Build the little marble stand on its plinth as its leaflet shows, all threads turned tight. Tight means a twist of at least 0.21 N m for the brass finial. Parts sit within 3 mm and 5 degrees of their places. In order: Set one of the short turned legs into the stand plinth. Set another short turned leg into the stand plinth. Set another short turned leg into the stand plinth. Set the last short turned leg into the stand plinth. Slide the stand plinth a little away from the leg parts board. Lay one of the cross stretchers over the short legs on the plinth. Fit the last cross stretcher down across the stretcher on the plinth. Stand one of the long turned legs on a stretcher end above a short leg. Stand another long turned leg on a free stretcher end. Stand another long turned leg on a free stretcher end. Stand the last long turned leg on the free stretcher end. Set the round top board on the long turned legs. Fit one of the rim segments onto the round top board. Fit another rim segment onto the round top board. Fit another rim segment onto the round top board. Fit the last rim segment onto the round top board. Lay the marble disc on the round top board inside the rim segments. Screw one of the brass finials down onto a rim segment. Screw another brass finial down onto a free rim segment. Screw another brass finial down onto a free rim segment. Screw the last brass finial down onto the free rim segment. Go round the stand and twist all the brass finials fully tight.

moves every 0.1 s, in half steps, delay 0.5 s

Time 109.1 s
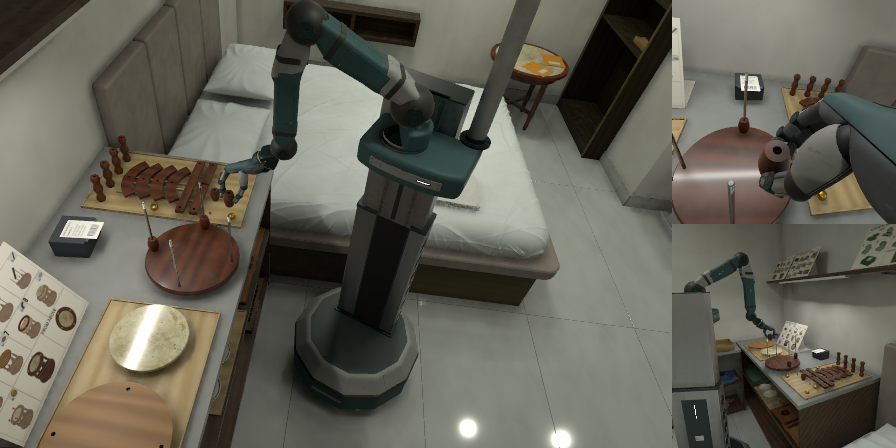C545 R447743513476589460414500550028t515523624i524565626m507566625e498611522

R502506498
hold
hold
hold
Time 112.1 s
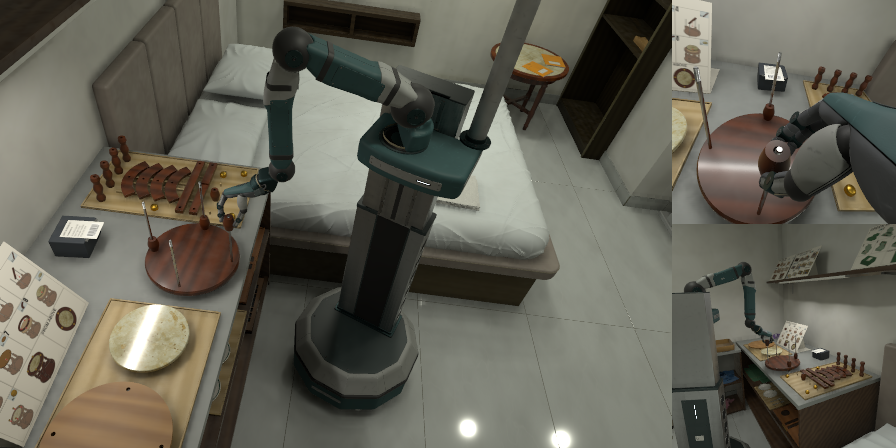C545 R447765505479588458411500546028t515523624i524565626m507567625e486634517

R500558502500500500500
R500538502
R500524502t502511498i499493498m500497499
R500512502t501504500i500498500m500499500
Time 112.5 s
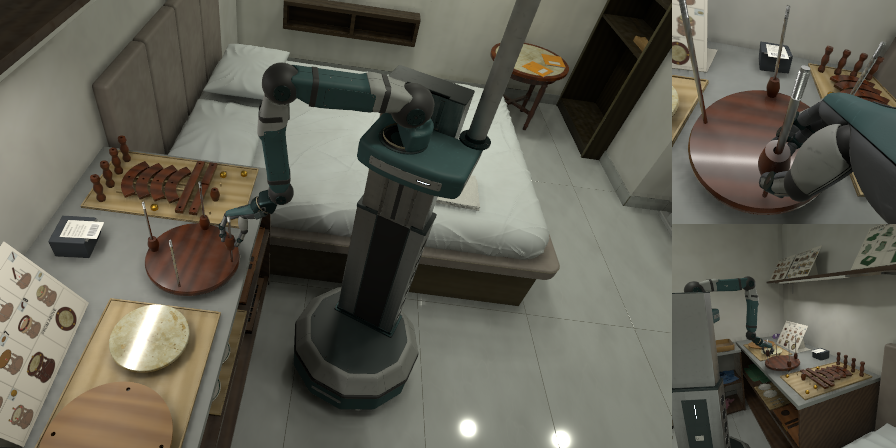C545 R447787505479588458411500546028t515523624i524565626m506567625e483656517

Rt500499500i500501500m500501500
Rt500497500i500503500m500503500
Rt500495500i500505500m500505500
Rt500489499i500514499m500512500
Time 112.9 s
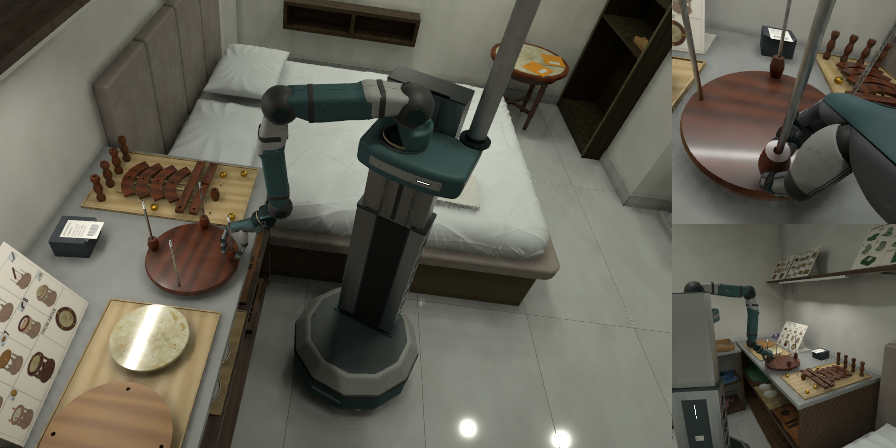C545 R447798505479588458411500546028t515523624i524565626m506567625e483665517

Rt500493500i499512499
Rt500496500i499508499
Rt500501500m501502500
hold
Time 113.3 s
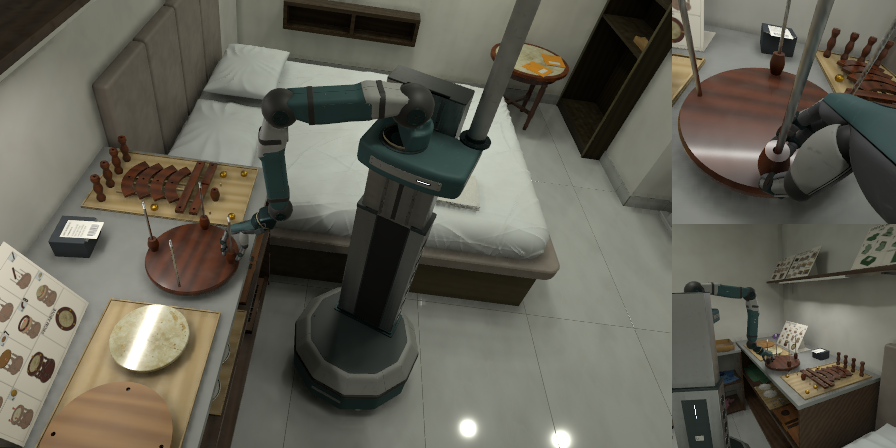C545 R447799506479588458411500546032t515521625i524568626m506569625e483666517

hold
hold
R503490504
R507478507500502500500
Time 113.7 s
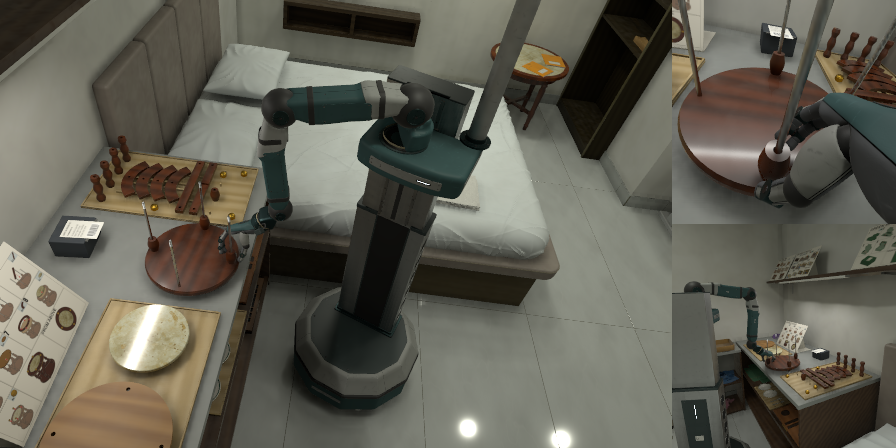C545 R447799506479588458411500546051t515514624i524580625m506579625e483666517

R512458515500504500500
R515438518500504500500i500499500
R511414519502502502500
R505404520506498501500
R494428531517492504500
R486464542525484507500
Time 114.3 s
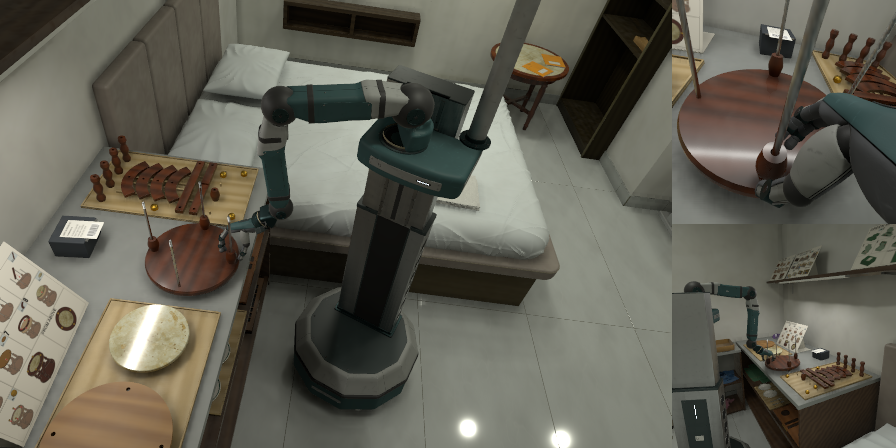C545 R448794507478588458412500547050t515514624i524580625m507579625e482661518

R480496547532482510500
R480512547534480510500
R482520547533480508500
R482520547533482508500
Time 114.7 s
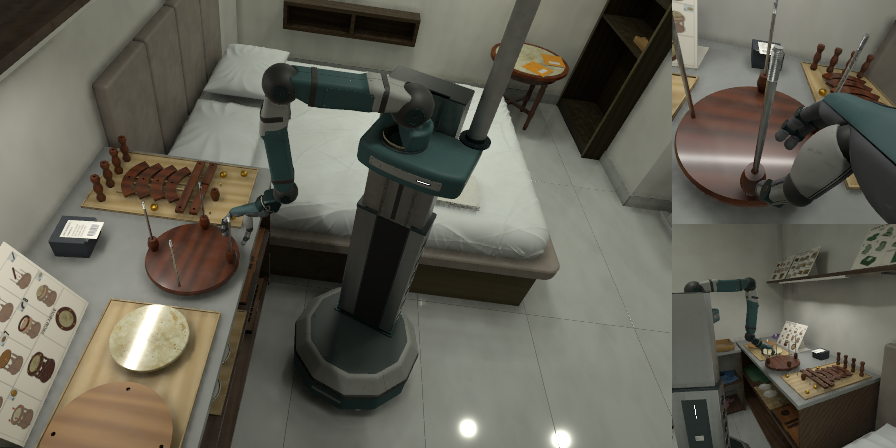C545 R450778511477589461412497547050t515514624i524579625m507579625e484644522

R482520549533482506500
R482520547535482505500
R482520547535482505500
R482518545535482505500
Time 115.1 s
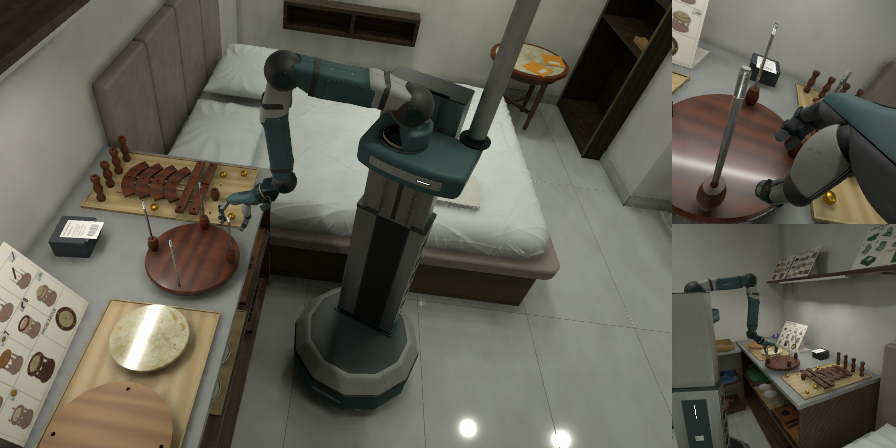C545 R446778522475595479407483532050t515514624i524579625m507579625e483646528

R484520547535484505500
R484520545535484503500
R484520545535484503500
R482520545535484503500
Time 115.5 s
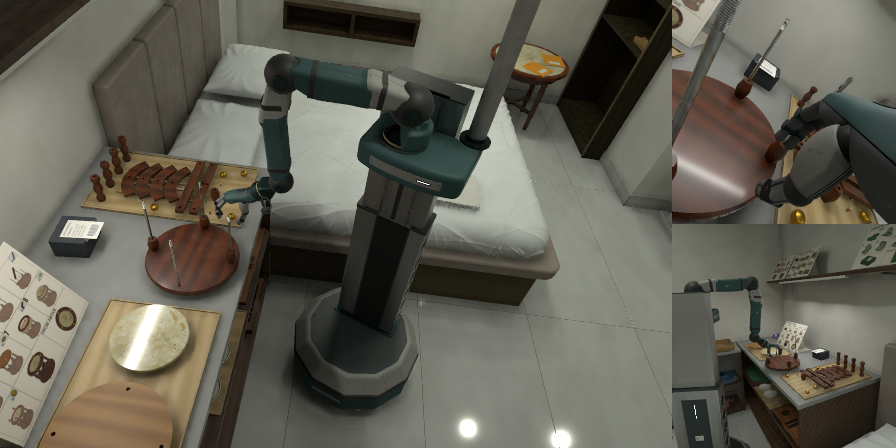C545 R442782532473596499405473514050t515514624i524579625m507579625e483652533

R484520545537484503500
R484522545536486501500
R484520545536486501500
R484522545536486501500
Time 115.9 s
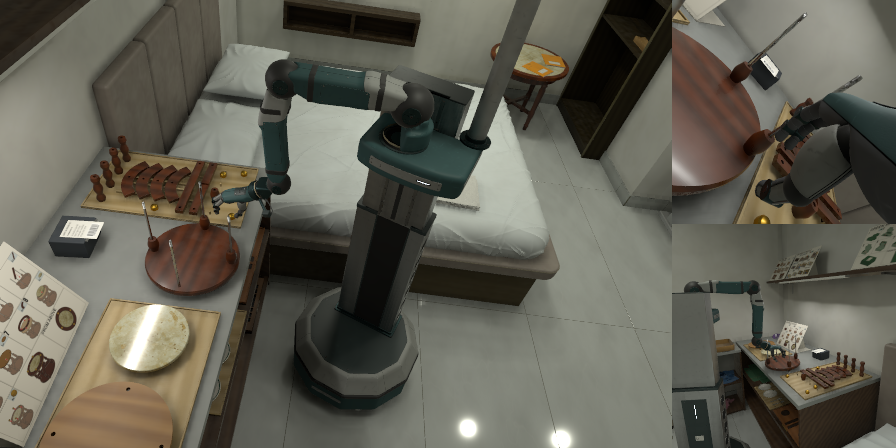C545 R438786542469593520405469495050t515514624i524579625m507579625e483658537

R484522545536486501500
R484522545536488499500
R484520545536488499500
R484522543538488499500
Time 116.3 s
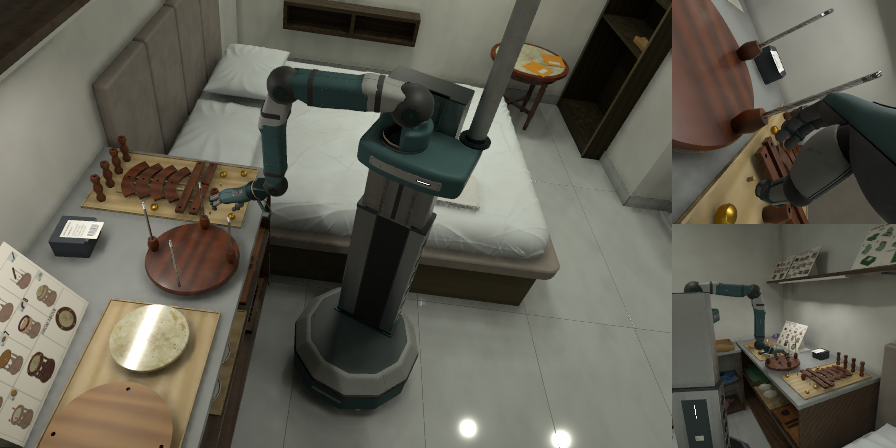C545 R434791552464585539407472476050t515514624i524579625m507579625e484665541

R486522542538488499500
R486522542536490497500
R487518538532492498500
R488514532526494498500
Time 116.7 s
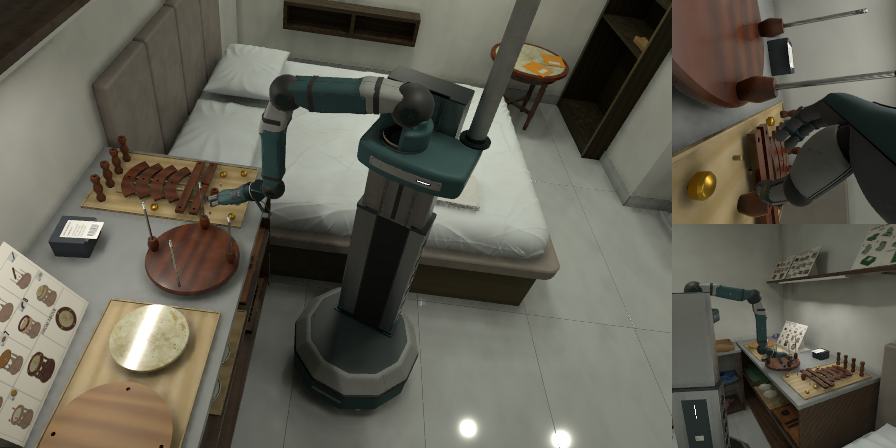C545 R430795562459572556410480461050t515514624i524579625m507579625e486673545

R493510521518496500500
R496508513512498498500
R499502504506498499500
R498500500
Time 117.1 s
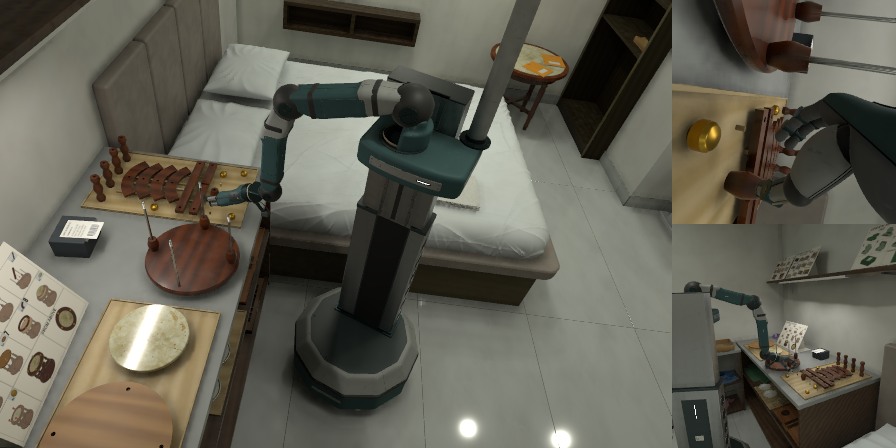C545 R427799571455556570414493450050t515514624i524579625m507579625e489682547

hold
R500500500
hold
R499504504
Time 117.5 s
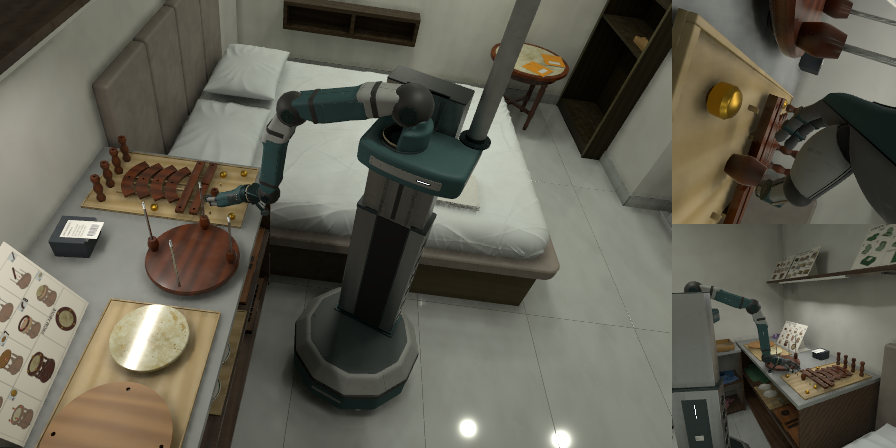C545 R425800576453547575415500447050t515514624i524579625m507579625e490685548

R495510511500502500500
R489518520500504500500
R484524528500504500500
R482526533500504500500
R484526530500504500500
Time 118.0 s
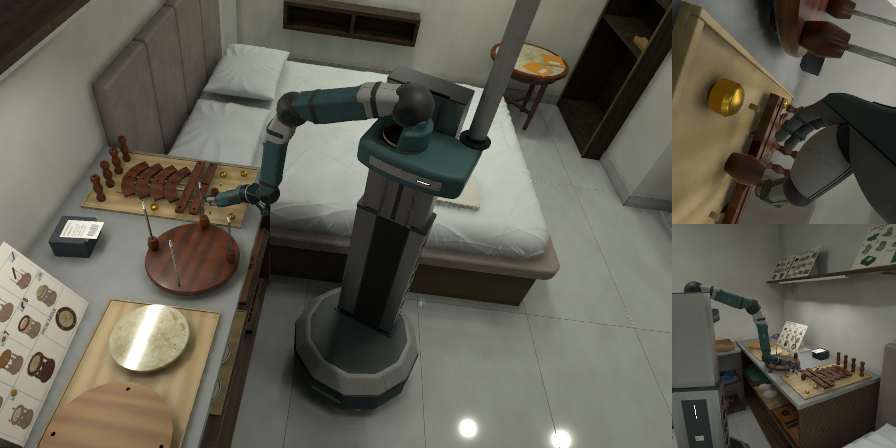C545 R425800576453547575415500447050t515514624i524579625m507579625e490686548

R487520522500504500500
R492512513
R495506507
R498502502
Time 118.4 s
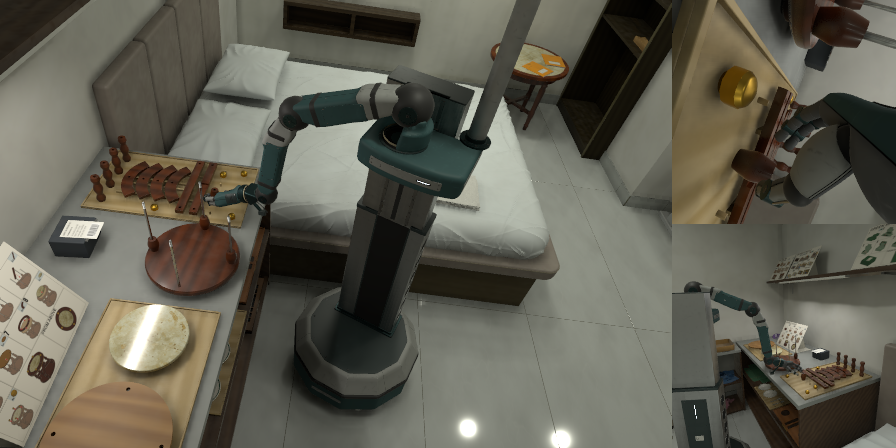C545 R422804580455547576414500449050t515514624i524579625m507579625e493692550

hold
Rt500505500i500495500m500495500
hold
Rt500505500i500495500m500495500
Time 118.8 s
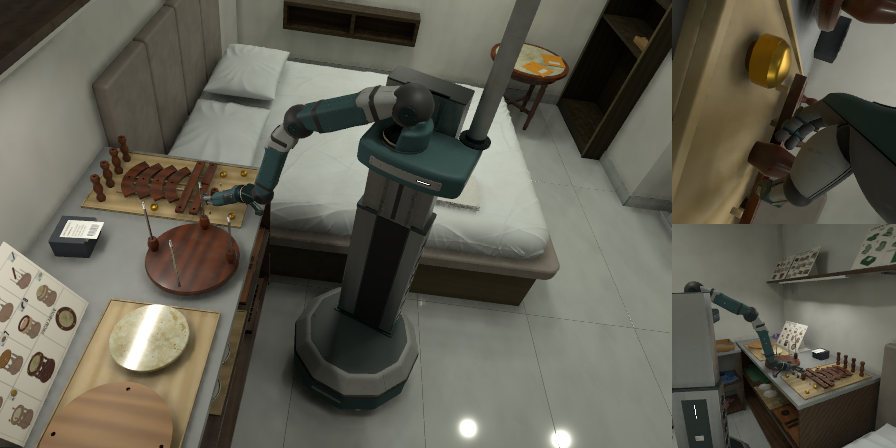C545 R420808585456547577413500450050t515514624i524579625m507579625e496697550

Rt500504500i500495500m500495500
Rt500504500i500495500m500495500
Rt500504500i500496500m500495500
Rt500504500i500495500m500495500
